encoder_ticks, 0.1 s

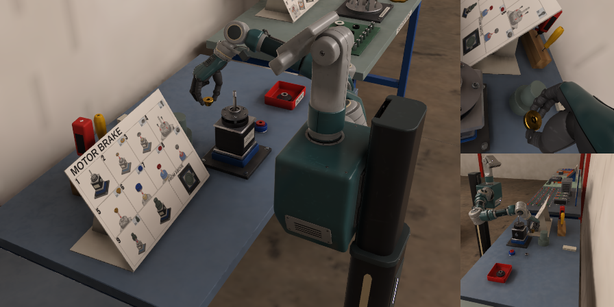R joints 67 68 -51 79 104 -78 -45, 563 -372 910, 1 0 -100, 62 78 1, 25, tips 15 28 124, 25 69 125, 7 66 124, -10 43 56, -22 42 51. Torso joints 570. Base. Camera -276 972 1803, 41 -71 -57, -87 -48 -2
2808,2822,1470,2948,3226,1163,1539,25,15,28,124,25,69,125,7,66,124,-10,43,56,-22,42,51,570,0,0,2048

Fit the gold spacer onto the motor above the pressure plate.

2827,2865,1494,3031,3248,1128,1603,10,19,55,113,22,52,120,6,56,120,-10,43,56,-22,42,51,570,0,0,2048
